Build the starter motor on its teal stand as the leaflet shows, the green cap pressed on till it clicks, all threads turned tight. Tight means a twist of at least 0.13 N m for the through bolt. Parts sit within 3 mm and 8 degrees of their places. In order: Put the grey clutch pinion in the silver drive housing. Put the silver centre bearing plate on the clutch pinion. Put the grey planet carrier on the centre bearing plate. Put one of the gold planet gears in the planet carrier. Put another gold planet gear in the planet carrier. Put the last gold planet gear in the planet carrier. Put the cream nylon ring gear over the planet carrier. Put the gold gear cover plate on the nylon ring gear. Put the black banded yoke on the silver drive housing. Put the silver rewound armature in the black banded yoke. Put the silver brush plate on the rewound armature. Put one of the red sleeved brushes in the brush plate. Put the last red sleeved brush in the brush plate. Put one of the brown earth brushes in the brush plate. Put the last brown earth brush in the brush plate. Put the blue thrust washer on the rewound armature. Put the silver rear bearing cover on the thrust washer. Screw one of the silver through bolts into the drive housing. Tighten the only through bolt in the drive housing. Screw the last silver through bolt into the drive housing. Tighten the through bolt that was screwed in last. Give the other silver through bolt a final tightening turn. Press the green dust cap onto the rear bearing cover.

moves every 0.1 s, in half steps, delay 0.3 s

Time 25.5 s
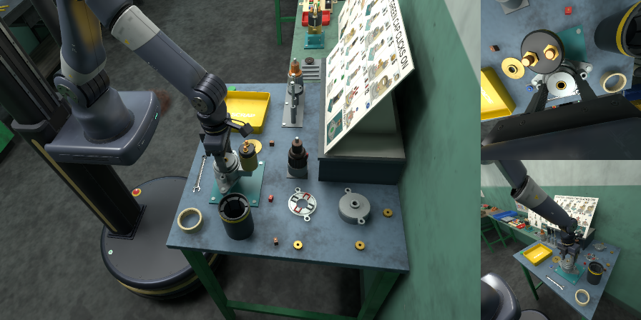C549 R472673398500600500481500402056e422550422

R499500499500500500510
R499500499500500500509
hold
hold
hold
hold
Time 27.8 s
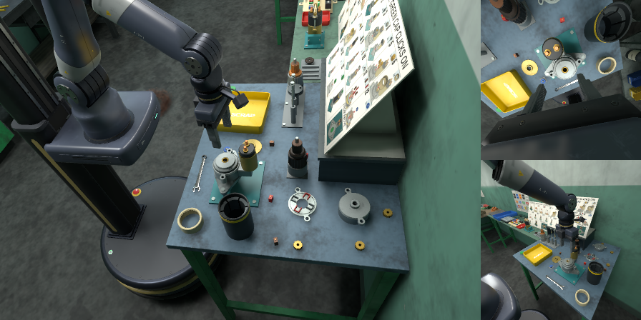C549 R475650402500600500463500407065e410543429

R566500588500524500500
R566500588500524500500
R564502586501524499500
R564502586501524499500
R564500586501524499500
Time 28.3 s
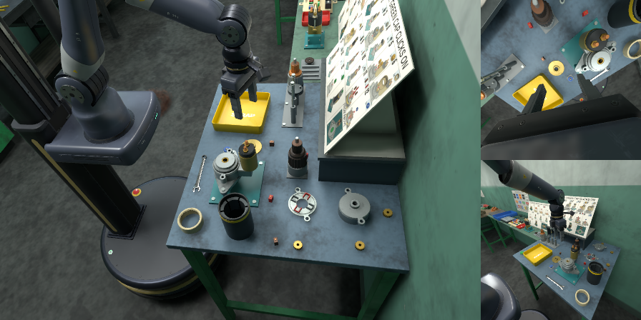C549 R492649424499600499444499417065e419546436

R564500586501526499500
R564502586501526499500
R564500586501524499500
R564500586500524497500
R563502585500524497500
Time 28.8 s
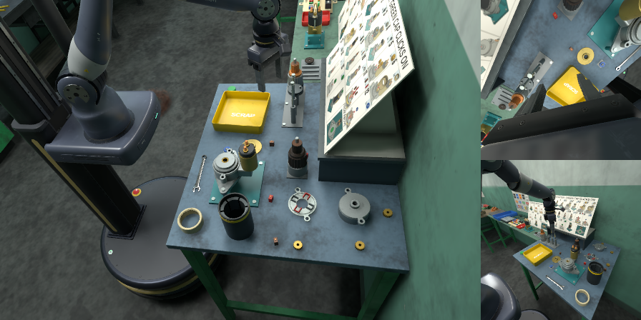C549 R510649449499600500426499433065e432553445

R555510575500520500500
R541532556500514500500
R525556535501508499500
R512572514
R503580503
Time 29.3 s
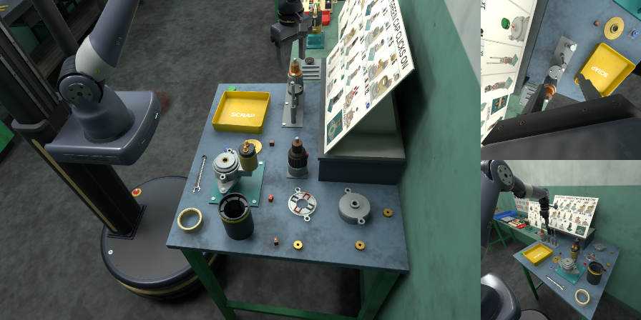C549 R526652471499600499414499450065e445567456

R497562497
R496538499
R499514499
hold
hold
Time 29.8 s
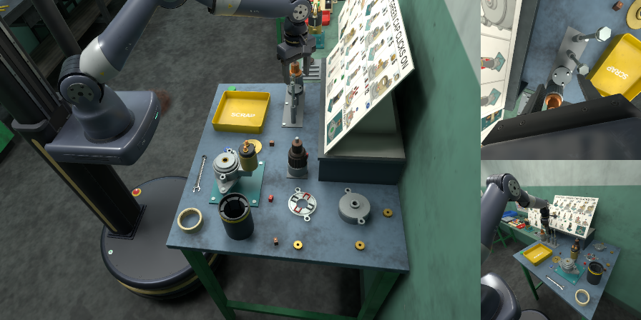C549 R529670474499600500412499452065e452577459

R497498497
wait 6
R496496499
hold
hold
hold
hold
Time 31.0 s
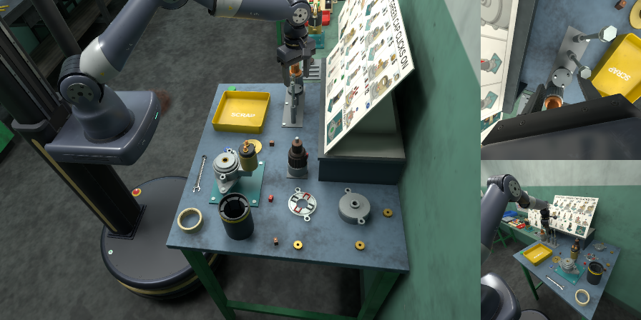C549 R528671474500600500413500452065e453577459

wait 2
R496508499
R496518502
R494530503
R493538504
R496532502
R496522499
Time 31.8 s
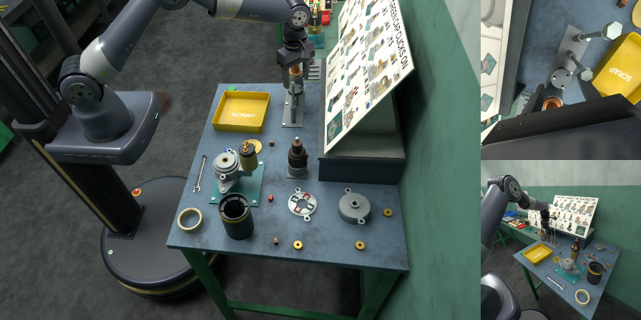C549 R528673475500600500412500452065e453578459

R497510497
hold
R499498499
R499498499500500500480
hold
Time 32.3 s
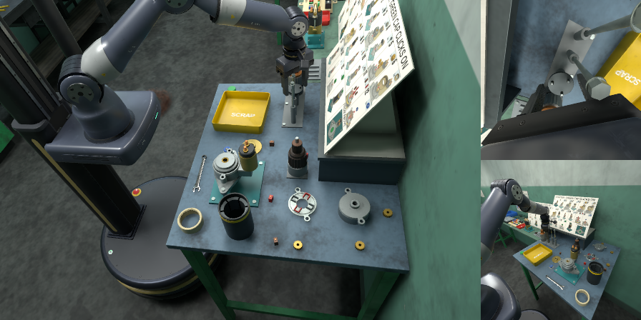C549 R527681475500600500412500452065e455581460

hold
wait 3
R497498500501500499495
hold
R499498499500500500500
hold
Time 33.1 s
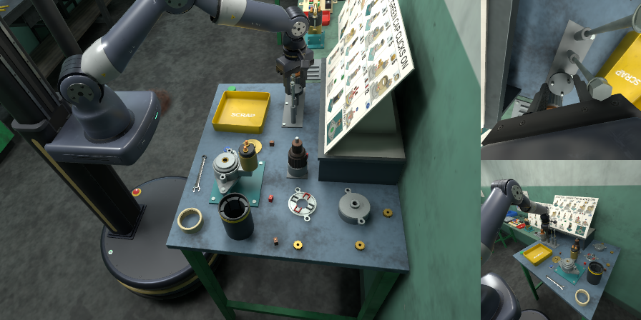C549 R528681475500600500412500452049e455581460

hold
hold
hold
R497486497
R497470497
R497450500
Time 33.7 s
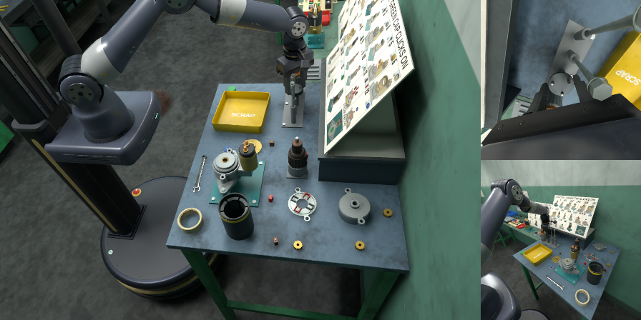C549 R528681475500600500412500452049e455581460

R497434500
R499420499
R499412499
R499402499
R497392497
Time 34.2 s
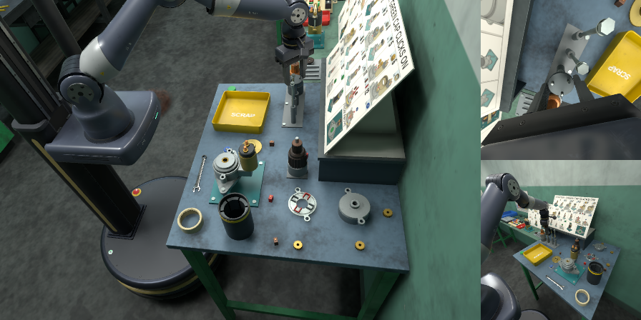C549 R527672475500600500413500452049e452576460

R496390496
R494400492
R481424474
R465452453
R446474432
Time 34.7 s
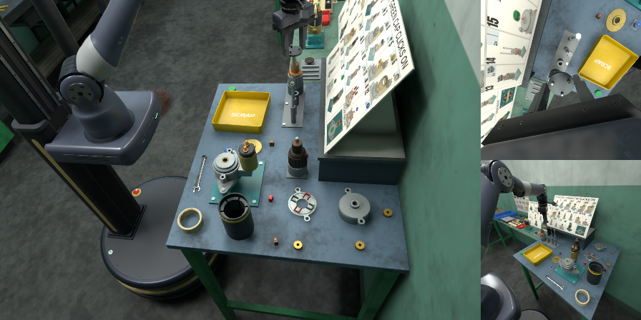C549 R527642475500600500413500451049e446568458

R436488417
R433496411
R433498411
R433496411
R433496411
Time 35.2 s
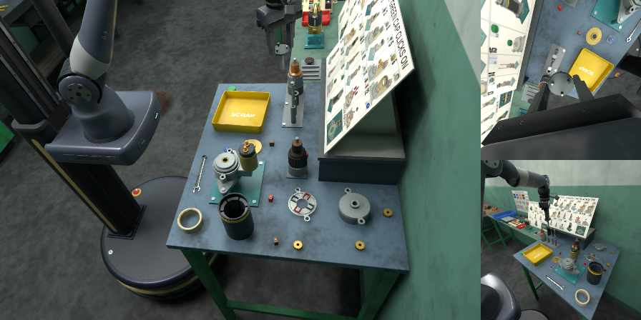C549 R515633458500600500413500451049e434556451

R433496411
R433496411
R433496411
R433496411
R433496411
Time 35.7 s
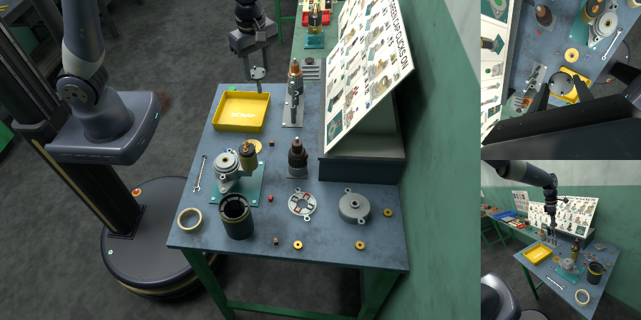C549 R498633434500600500413501451049e419546442

R434498412
R437504415
R443512423
R456530442
R472548462
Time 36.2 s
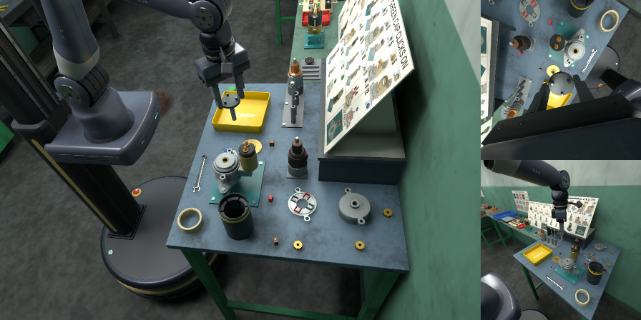C549 R480633409501600500413501452049e407541435

R487568482
R494578494
R499560499
R500538500
R499516501
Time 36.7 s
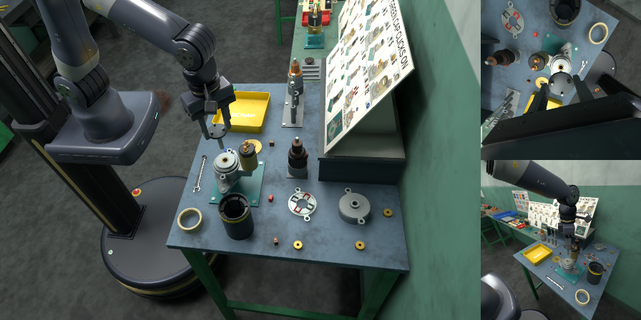C549 R472646398500600500412500452049e406541430

hold
hold
hold
R499498499
hold
R500500500
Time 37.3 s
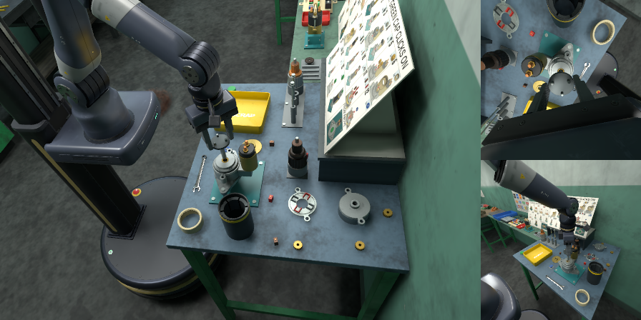C549 R472653398500600500412500452049e411543428

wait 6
R497506500
R497514500501500501500
R499520501
R500524500
R499534501
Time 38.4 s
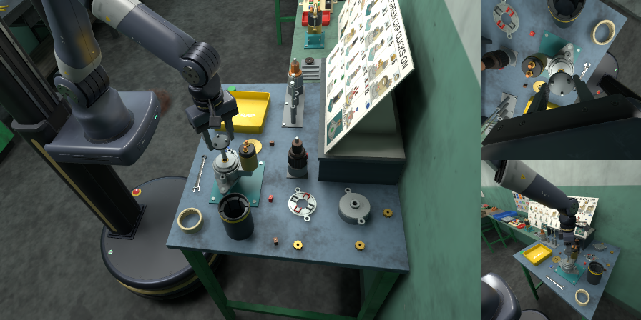C549 R472654398500600500412500452049e411544428

R497546500
R497548500
R499544499
R500530500
R499518501
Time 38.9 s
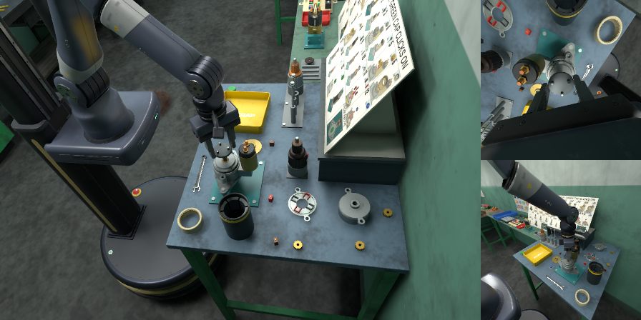C549 R472663398500600500412500452049e416546425

R497508500
hold
hold
hold
R500498500500500500510
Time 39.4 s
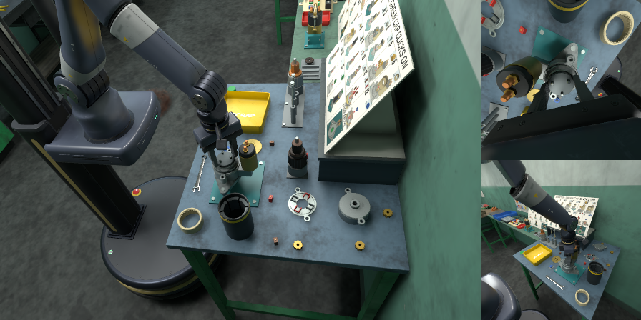C549 R472671398500600500412500452049e421549423

R500498500500500500509
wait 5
R497500500
hold
R499498501
R499498501
hold
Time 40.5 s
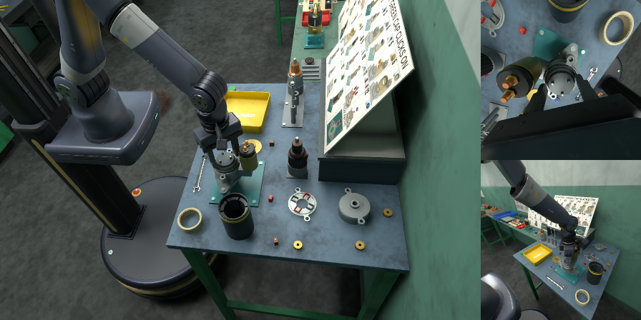C549 R472671398499600500412500452058e421549423

hold
R500488500
R500474500500498500500
R497450500500492500500
R499430499500486500500
R500424497500482500500
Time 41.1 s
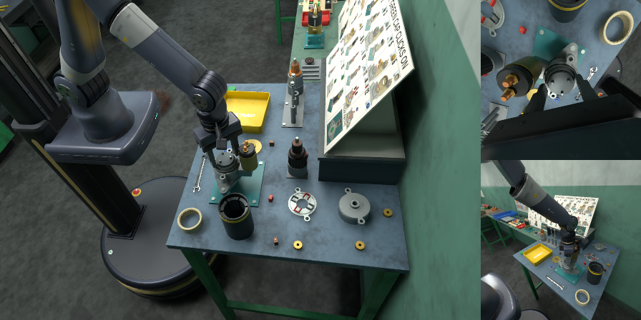C549 R472670398499600500412500452058e420549423

R504428493500482500477
R514448480500482500500
R526466464500482500500
R541484445500480500500
R555496431500478500500
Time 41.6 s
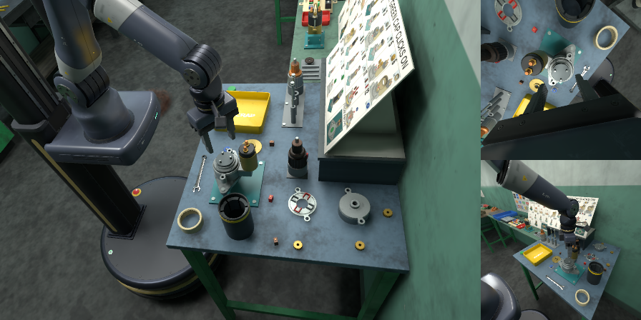C549 R472653397500600500419500441056e411544428

R561510422500476500500
R561522422500474500500
R556538427500474500500
R552550431500472500500
R549556434499472499500
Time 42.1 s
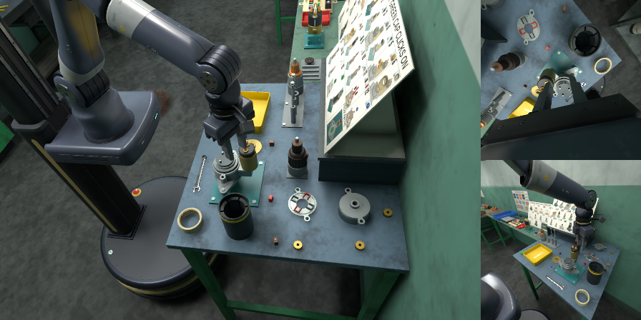C549 R485649382500600500433500426035e420550419

R550560437499474499500
R548564438499474499500
R547566437499474499500
R545566441500474500500
R544568442500474500500
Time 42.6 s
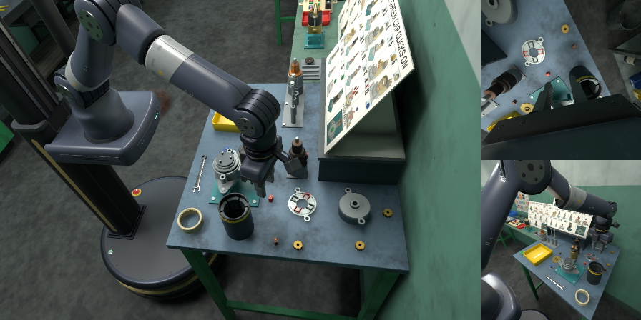C549 R500663363499600500454500411035e435568405

R540564450499478499500
R532558458499482499500
R518544476499490499500
R507530490
R503512497
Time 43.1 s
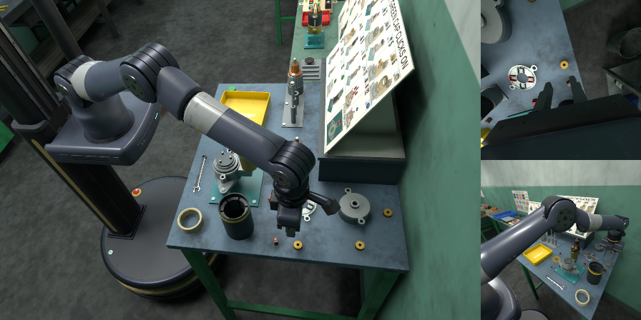C549 R512681347499600500477500403035e447597394

hold
R499498501
hold
hold
hold
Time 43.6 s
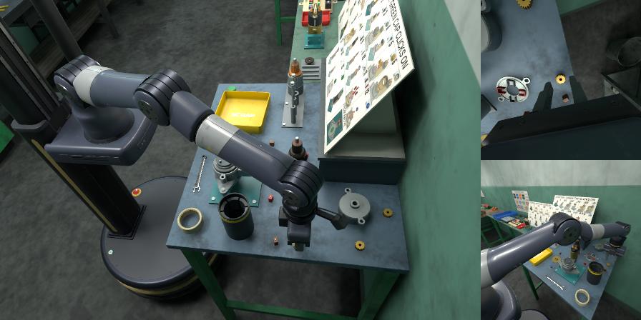C549 R515689343499600500481500402035e449608392

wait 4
R499506501
R496514502
R494526503501500499500
R494532503
R496530502
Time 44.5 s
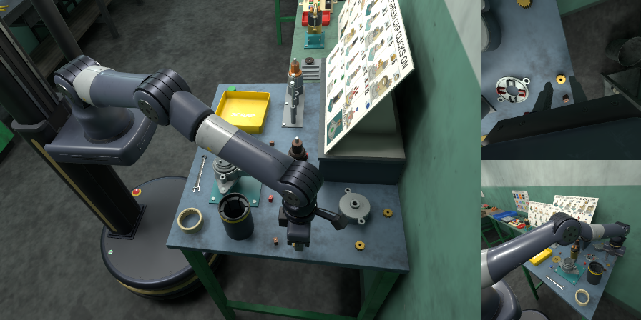C549 R515690344499600500481500402035e449608392

R499518501
R499508501
hold
hold
R499498501499500499480
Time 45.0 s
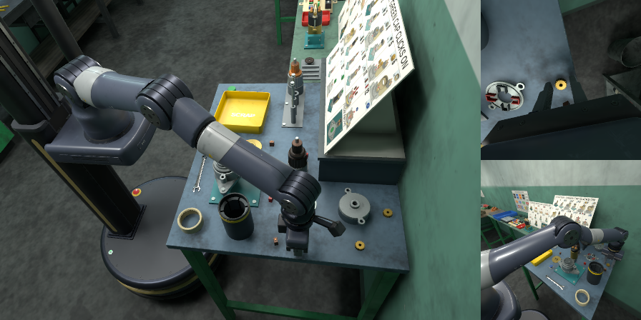C549 R514697344500600500481500402035e449611391

hold
R500498500500500500500
hold
R497498500
hold
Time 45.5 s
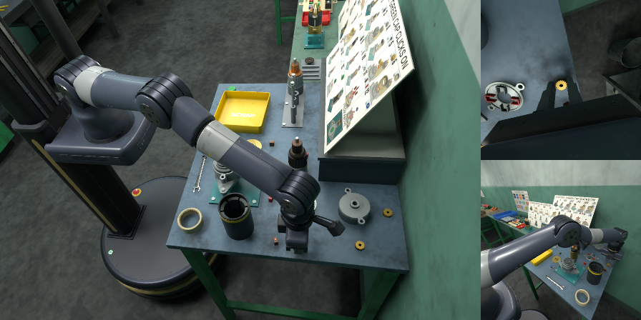C549 R514697344500600500481500402025e449610391

R499498501500500500493
R499498501500500500504
hold
hold
hold
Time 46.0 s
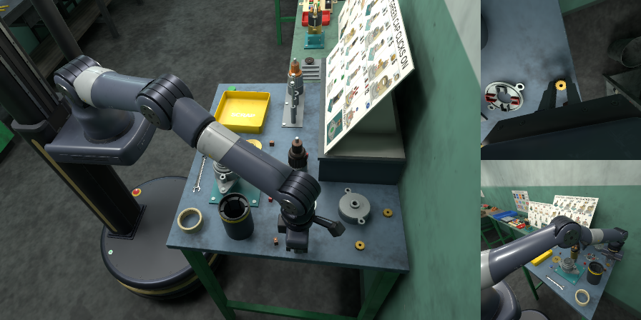C549 R514697344500600500481500402021e449611391

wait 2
R499486501
R496470504
R485448516
R472434529
R460424545
R452426556
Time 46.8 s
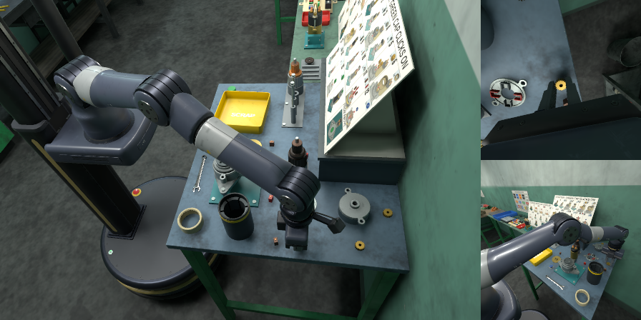C549 R513693345500600500481500402021e449608392

R448424561
R445426561
R443426562
R442430564
R441438568
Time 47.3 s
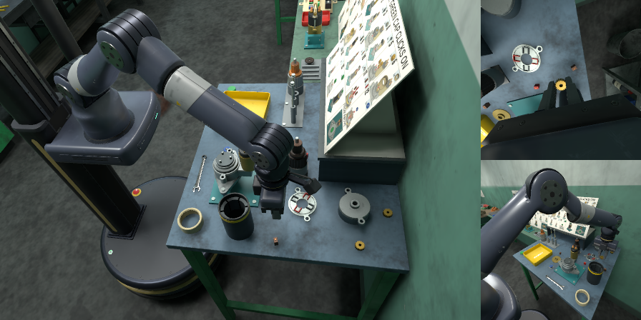C549 R502673358500600500481500402021e440579400

R438442571
R435448571
R435460571
R439484569
R446512562
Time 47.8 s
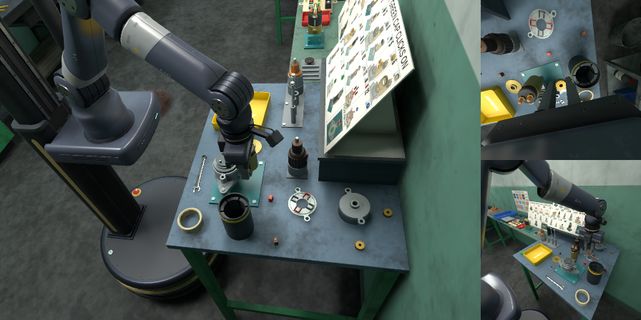C549 R486656376501600500481500402021e425555414

R452540553
R461556540
R479550524
R492534511
R497516503
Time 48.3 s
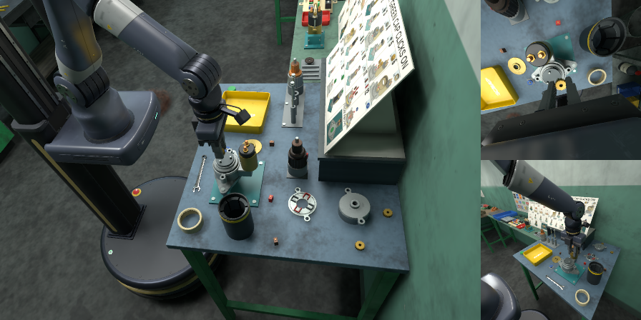C549 R472656392500600500481500402021e413545424

R497504500
hold
hold
hold
hold
hold
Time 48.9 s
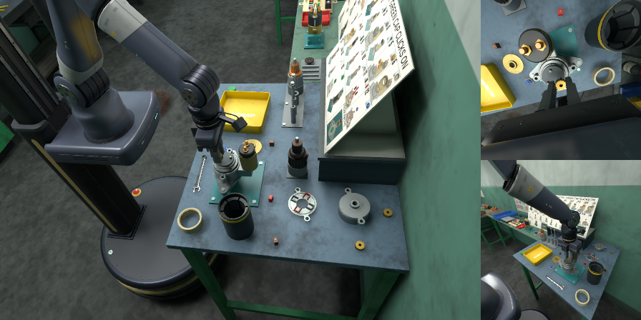C549 R469665395500600500481500402021e416546424

R499502499
R501504499
R501506499
R500508500
R499508499
R499508499
R499508501
R499510501
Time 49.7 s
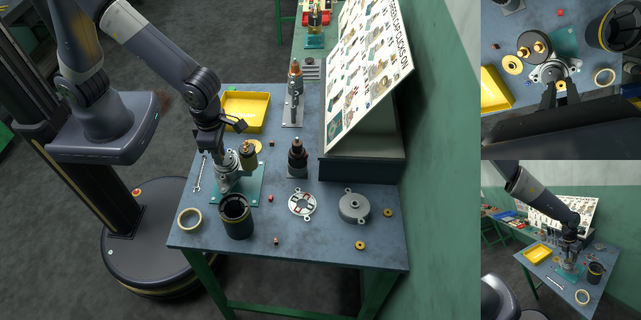C549 R470666395500600500481500402021e417547423

R500510500
R499508499
R499506499
R500508500
R500498500
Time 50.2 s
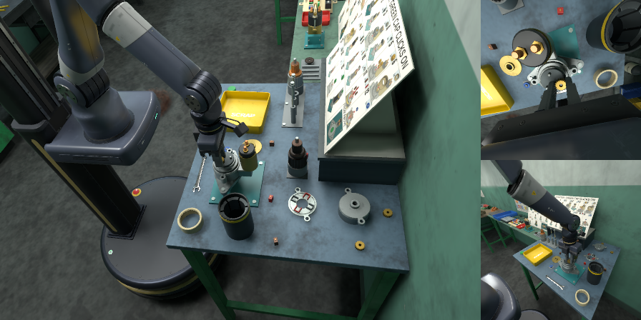C549 R470669395500600500481500402021e418548422

hold
hold
R497500500
hold
hold
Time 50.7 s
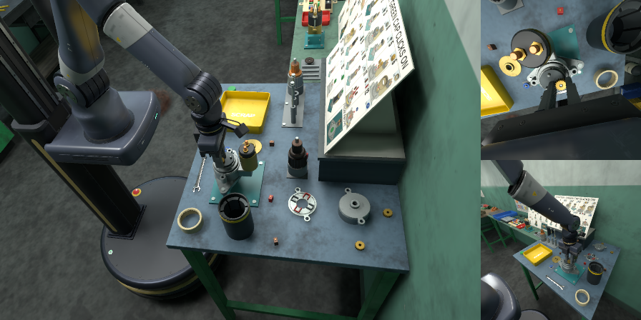C549 R470669395500600500481500402021e418548422

R500498500500500500510
R500498500499500499507
hold
hold
hold
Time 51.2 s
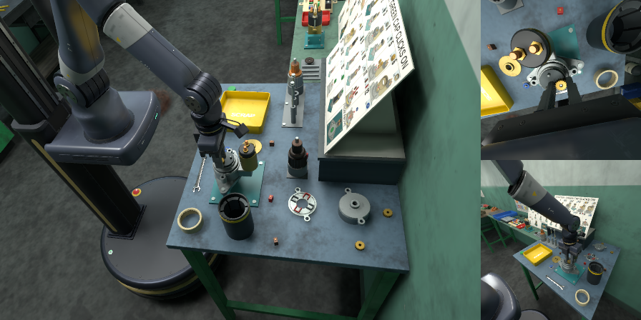C549 R470669395500600500481500402027e418548422

hold
R499490499
R497476500
R499454501
R500438500
R499430499
R499432499
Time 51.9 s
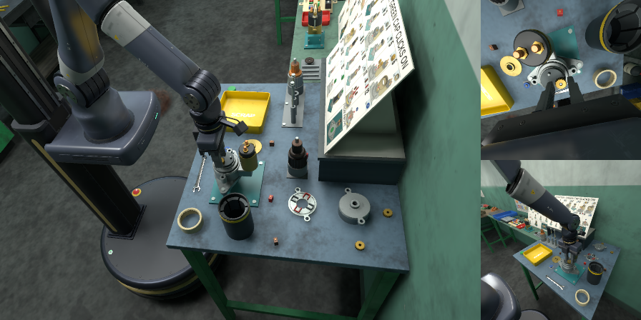C549 R469667395500600500481500402028e417547423

R499448501
R499468501
R499486499
hold
hold
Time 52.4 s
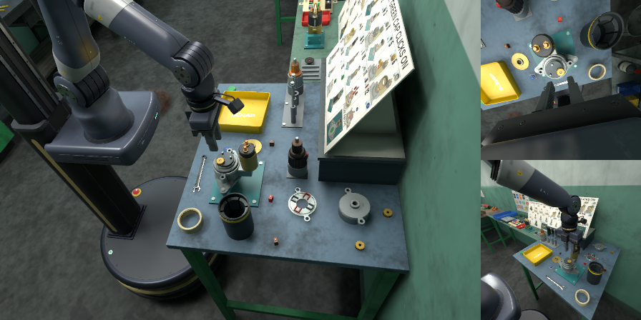C549 R470650395501600500481500402028e408542428

R499500501
B501500500
B508500500
B522499500
B537498500
B547497500
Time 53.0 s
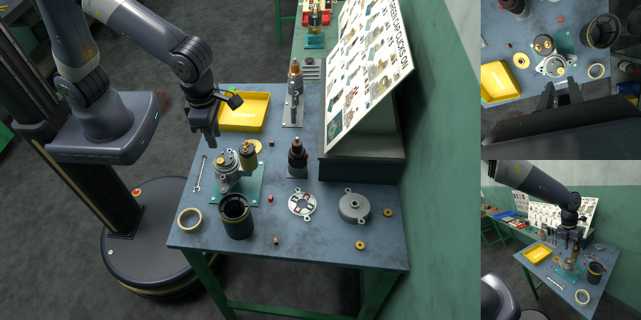C549 R470648395500600500481500402028e407542428

B554497500
B556497500
B553498500
B547498500
B534498500
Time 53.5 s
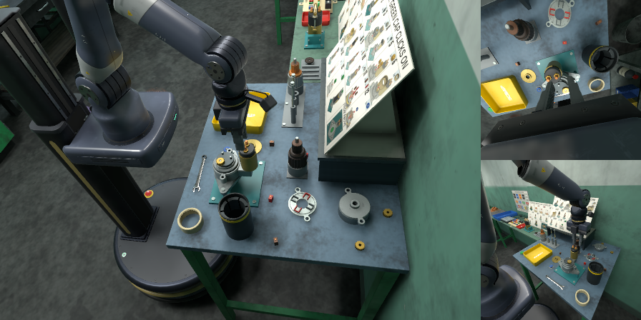C549 R489648390501600500481500402028e427542423

B520499500
hold
hold
hold
hold
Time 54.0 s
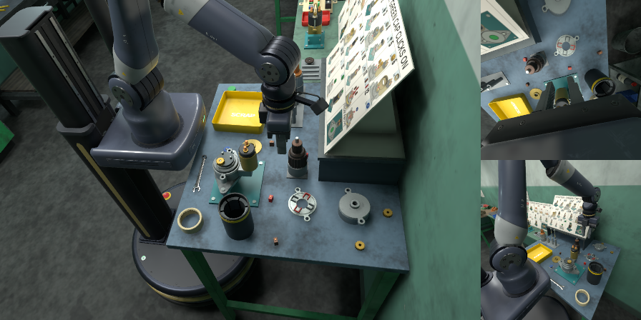C549 R511649384500600500481500402028e448542418

R508506491500500500508
R515514481
R529528464
R544538448
R555548437
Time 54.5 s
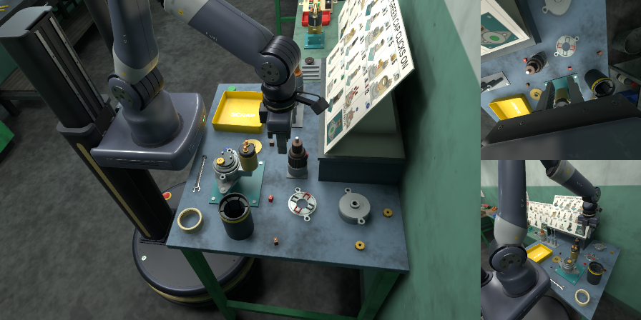C549 R511649384500600500481500402028e449542418

R559552432
R562554429500500500500
R562552429
R559552429
R562554429
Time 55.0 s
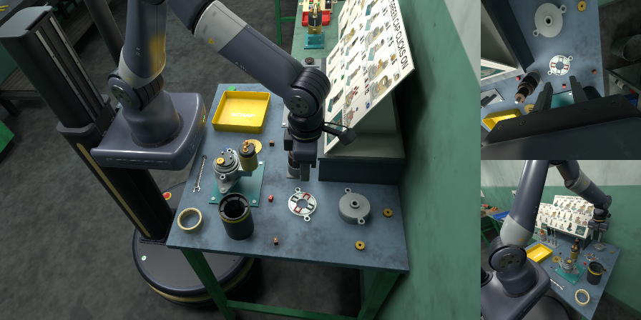C549 R524660370500600500481500402036e464553406

R562554429
R561554431
R552554439
R541554451
R526544470
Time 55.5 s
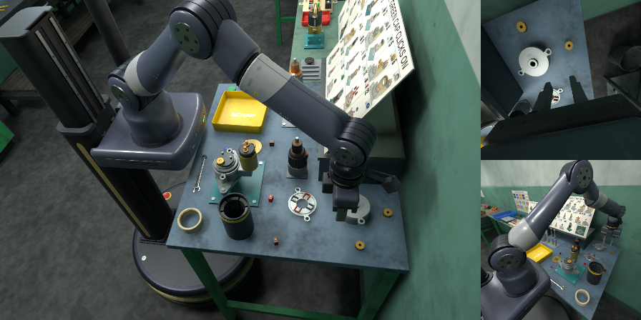C549 R541675350500600500481500402036e480574392

R510530487
R501514499
hold
R499500501
hold
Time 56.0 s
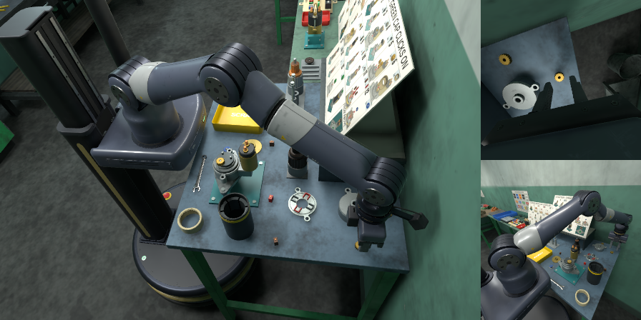C549 R551688339500600500481500402036e487595384

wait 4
R499504501
R499514504
R500526506
R500532506
R499528504
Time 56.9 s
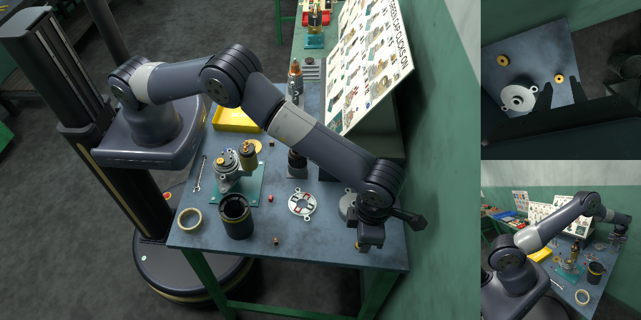C549 R551689339500600500481500402036e487595384

R497518503
R499508501
hold
hold
R497498500500500500480
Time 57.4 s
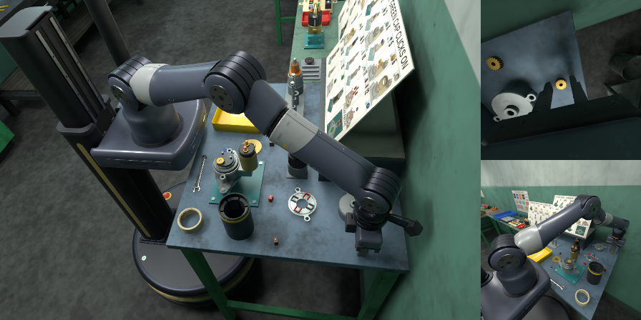C549 R551697341500600500481500402036e489599384

hold
hold
hold
hold
hold
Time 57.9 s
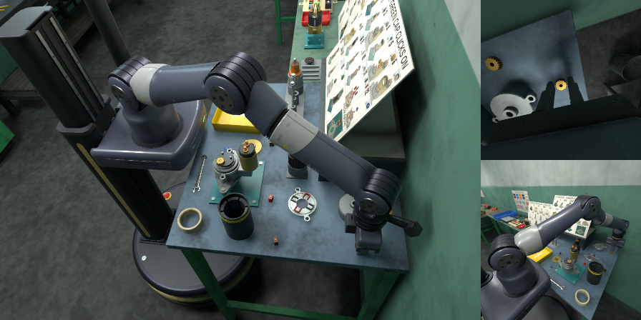C549 R551697340500600500481500402023e489599384

R499486501500504500493
R499470501500508500504
R494444506500516500500
R489428514500524500500
R472422535500530500500
R457426556500536500500
